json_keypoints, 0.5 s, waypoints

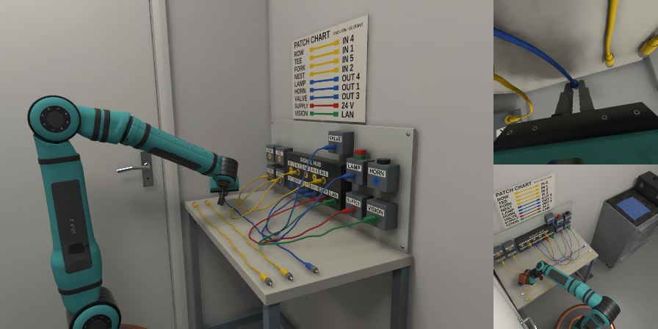R 594 207 43, 27 77 -58, -94 33 0, 12. Camera 63 -1054 406, 45 88 -18, 89 -46 -3
{"arm": {"points": [561.7, 114.4, 112.7, 609.0, 201.6, 43.3, 578.4, 212.2, 43.3]}}

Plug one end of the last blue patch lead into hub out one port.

{"arm": {"points": [434.5, 52.6, 202.8, 513.8, 111.2, 133.7, 500.4, 126.0, 133.7]}}
